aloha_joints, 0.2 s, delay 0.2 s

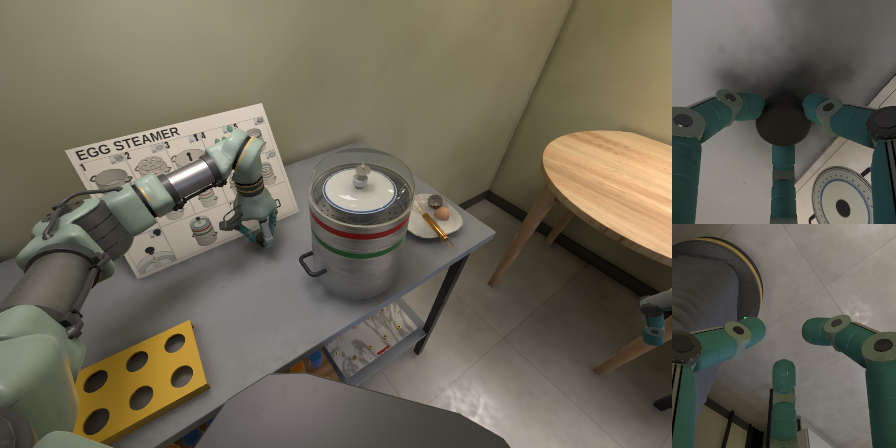R joints 127 71 -113 128 -111 114 -52, 349 -345 217, 0 0 -100, -36 -93 0, 30, tips 0 -23 146, 20 12 146, -20 12 146. L joints 66 44 -65 82 -147 117 101, 554 320 30, 0 0 -100, -28 96 0, 32, tips 0 23 146, 20 -12 146, -21 -13 146. Torso joints 381. Base. Head 14 44. Camera 105 19 569, 69 17 -70, 24 -97 0
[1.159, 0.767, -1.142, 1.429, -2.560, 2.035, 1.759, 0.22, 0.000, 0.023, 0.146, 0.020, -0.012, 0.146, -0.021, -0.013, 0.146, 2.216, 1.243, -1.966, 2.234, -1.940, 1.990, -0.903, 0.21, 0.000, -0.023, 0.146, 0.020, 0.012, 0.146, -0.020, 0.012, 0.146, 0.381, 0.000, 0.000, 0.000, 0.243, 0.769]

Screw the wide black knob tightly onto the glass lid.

[1.304, 0.766, -1.175, 1.482, -2.553, 2.191, 1.796, 0.12, 0.000, 0.005, 0.138, -0.002, 0.001, 0.134, 0.001, 0.001, 0.134, 2.217, 1.244, -1.967, 2.234, -1.940, 1.990, -0.904, 0.21, 0.000, -0.024, 0.146, 0.020, 0.012, 0.146, -0.020, 0.012, 0.147, 0.381, 0.000, 0.000, 0.000, 0.244, 0.769]
